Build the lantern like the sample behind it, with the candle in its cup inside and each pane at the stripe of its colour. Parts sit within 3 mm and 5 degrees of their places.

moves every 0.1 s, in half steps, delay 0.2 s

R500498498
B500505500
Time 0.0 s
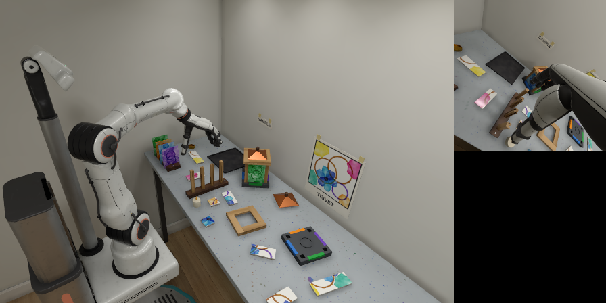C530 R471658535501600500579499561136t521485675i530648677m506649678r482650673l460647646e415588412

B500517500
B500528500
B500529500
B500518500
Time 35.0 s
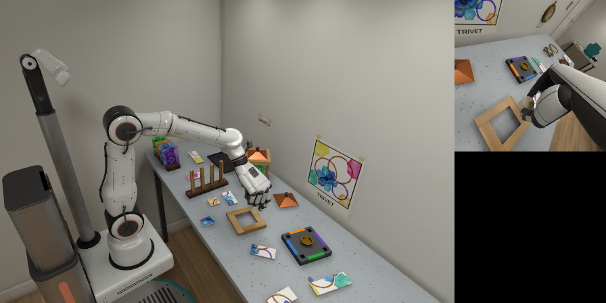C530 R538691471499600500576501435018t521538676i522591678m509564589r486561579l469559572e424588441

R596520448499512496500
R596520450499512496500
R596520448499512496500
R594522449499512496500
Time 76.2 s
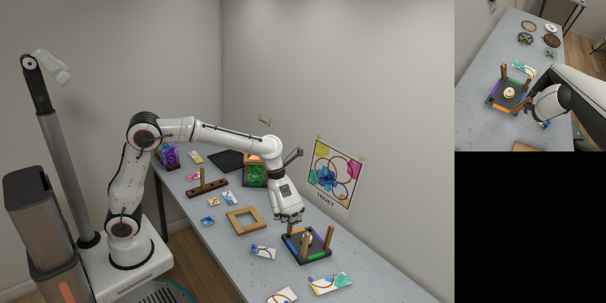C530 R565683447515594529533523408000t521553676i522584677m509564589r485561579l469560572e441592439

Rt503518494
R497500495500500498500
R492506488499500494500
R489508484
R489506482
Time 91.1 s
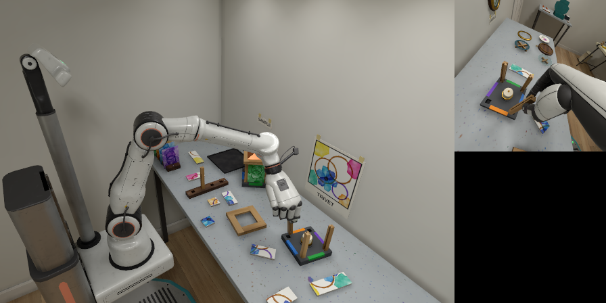C530 R565685450517598510532504405000t522553676i522584677m509564589r485561579l469560572e444594443

R483504526470504485500
R486508524470506485500
R488510522470504487500
R488512520476502488500
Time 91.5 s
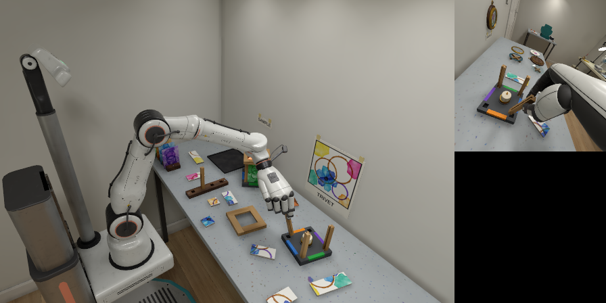C530 R562685454528595489528481406000t522553676i522584677m509564589r485561579l469560572e443594448

R491510515483502491500
R495506505490502496500
hold
R498500498
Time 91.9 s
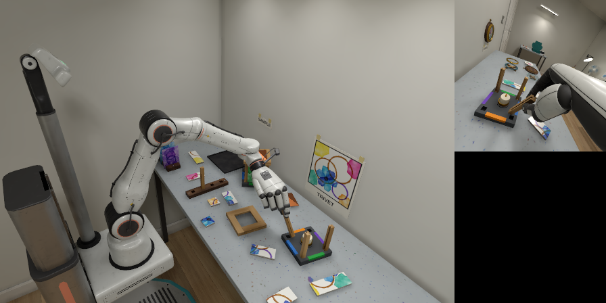C530 R561687458535590473524464410000t522553676i522584677m509564589r485561579l469560572e446597455

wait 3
R498498498
hold
hold
R496500497
R494502499
R490504498502502498500
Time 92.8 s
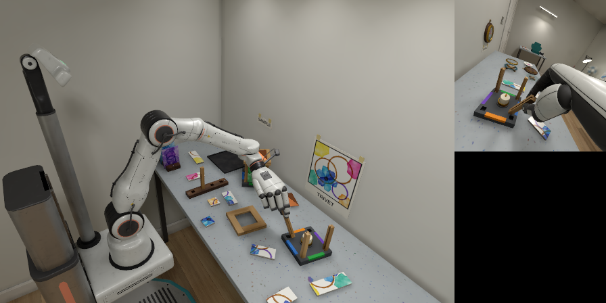C530 R561687457535590472524463410000t522553676i522584677m509564589r485561579l469560572e447597455

R490504500
R490504500
R489504502
R487504502
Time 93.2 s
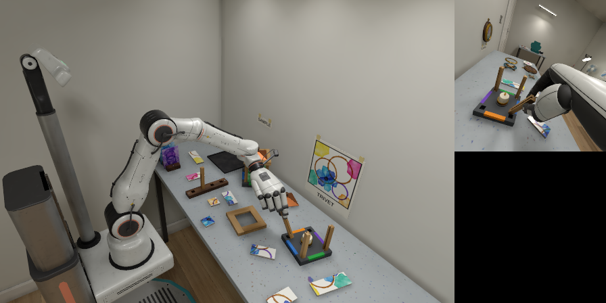C530 R560689457535590473522464410000t522553676i522584677m509564589r485561579l469560572e447597455

R487502502
R488500500
R489498502
R493498505502500502500
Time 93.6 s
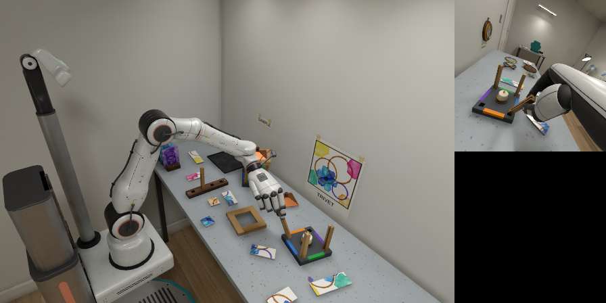C530 R557690458535590473523464410000t522553676i522584677m509564589r485561579l469560572e446597455

R499500504503500505500
R504498501503500509500
R509496497504500511500
R511496494506500511500
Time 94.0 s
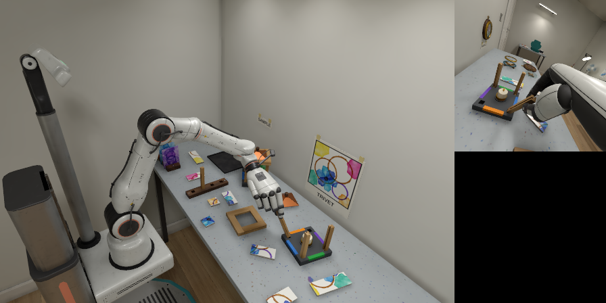C530 R556690459534590474523465409000t522552676i522584677m509564589r485561579l469560572e445597455

R511496494507500509500
R509496493505500509500
R509494493504500511500
R512494492506500511500
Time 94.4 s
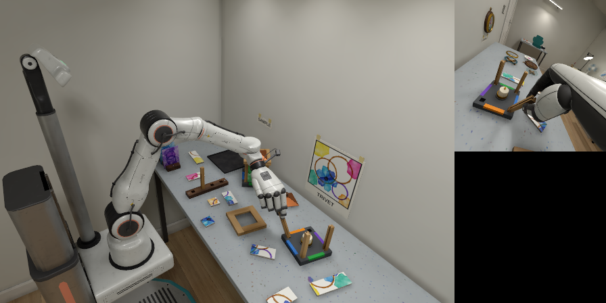C530 R558690459526594477526470408000t522552676i522584677m509564589r485561579l469560572e447597455

R512496492507500509500
R511496494505500509500
R511498496505498509500
R511498494505498509500
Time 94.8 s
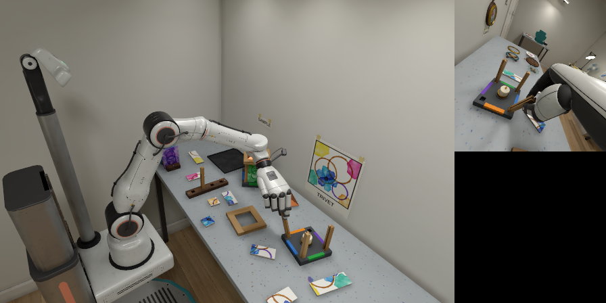C530 R561689457519596480528476407000t522552676i522584677m509564589r485561579l469560572e449598454

R510498492505500509500
R509500493505500509500
R511500494505500507500
R512502492505500507500
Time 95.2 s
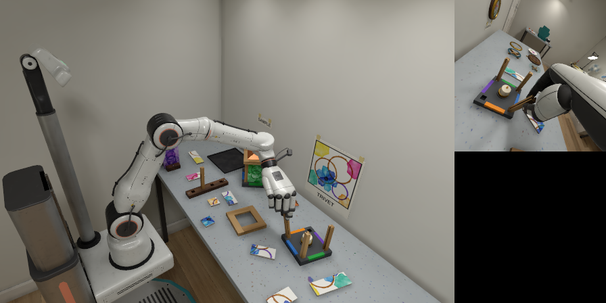C530 R563689456512598483530481407000t522552676i522584677m509564589r485561579l469560572e452600454

R509504493505500509500
R509502493505500509500
R511504494505500509500
R509504493505500507500
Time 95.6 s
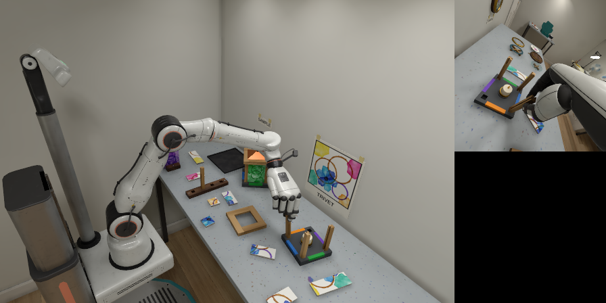C530 R565689455505599487531486406000t522552676i522584677m509564589r485561579l469560572e456601453

R507504495503500505500
R505506497501502504500
R505508497
hold
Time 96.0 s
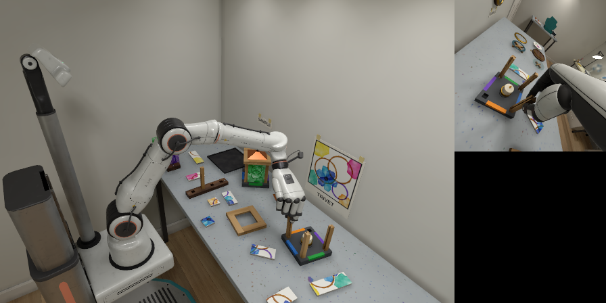C530 R567691454499599489532490406000t522552676i522584677m509564589r485561579l469560572e459603453

hold
hold
hold
Rt501510497i501490497
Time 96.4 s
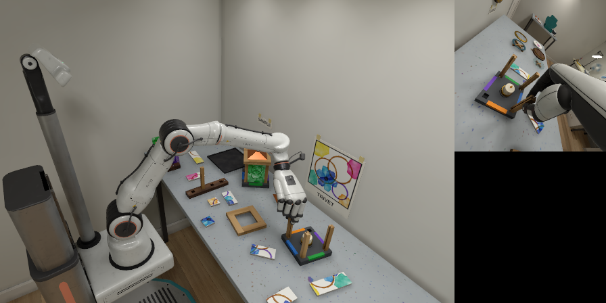C530 R568692454498599490531491405000t522552676i522584677m509564589r485561579l469560572e461605454

Rt500501500i500499500
Rt500499500i500501500
Rt500499500i500501500
Rt500498500i500502500
Rt500498500
Ri499502500
Rt500497500m500500503r500499502l500499502
Rt500496500i499500500m500499507r500498506l501497504
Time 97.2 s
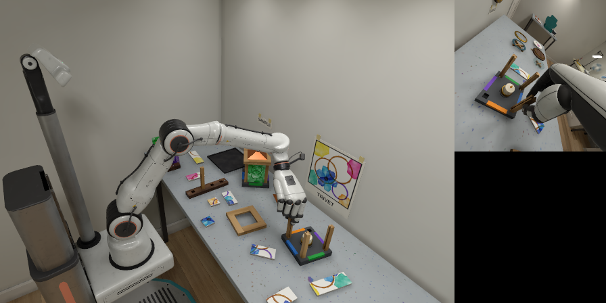C530 R568692454498599490531491405005t521549676i522587678m509564589r485561579l469560572e461605454

Rm500496508r500498504l501497508
R498490498t500494500i500504500m500499509r500498509l501499505
R498474498t500490500i500509500l501500503
R498448500m499501506r500499506l501500502
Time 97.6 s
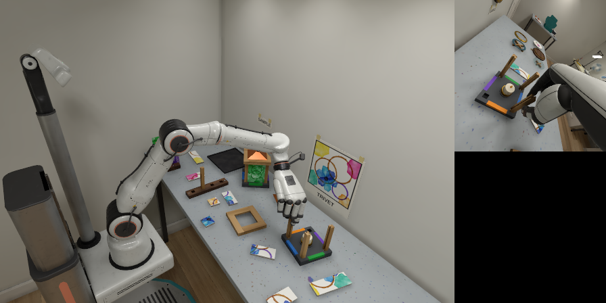C530 R568692454498599490531491405008t521545676i522588678m509561596r485559585l469556578e461605454

R498422500r500500503l500500502
R495404503502498502500m500500503r500500503l500500502
R486394510502496502500m500500503l500500502
R470402523502496500500m500500502l501500502
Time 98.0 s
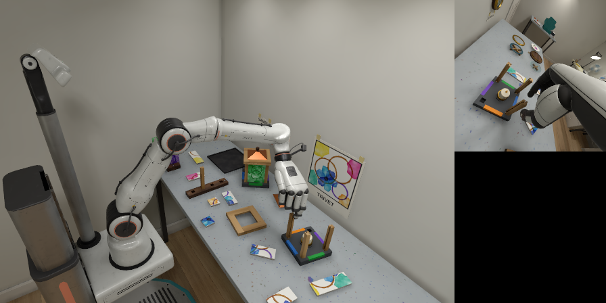C530 R568678454498599490531491405022t521536676i522597678m509562603r486557592l469557581e459603453

R448418542502494500500
R431442557502494500500l501499501
R422464564502494500500l501499501
R415482568
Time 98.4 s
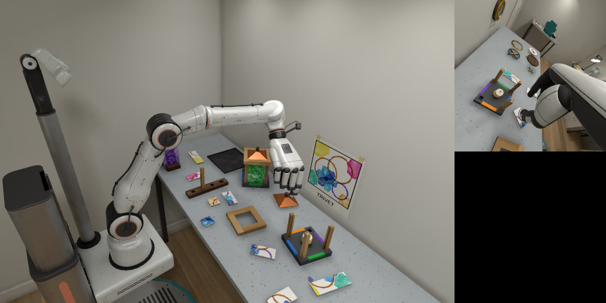C530 R560659461499600491535492407023t521536676i522598678m509561605r486557594l469556583e452599452

R413498570502496502500
R412508572502494502500
R412514572504494503500
R413518568504494501500
